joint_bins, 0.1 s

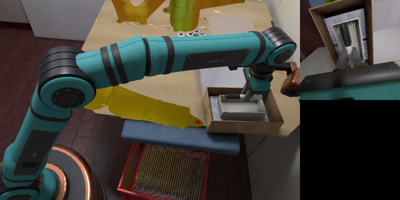R joints 22 29 68 0 82 16, 876 -334 885, 0 0 -100, 62 78 0, 16. Camera 320 -512 1508, 35 48 -81, 80 -60 -1

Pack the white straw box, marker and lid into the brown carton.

128 129 128 128 127 128 31
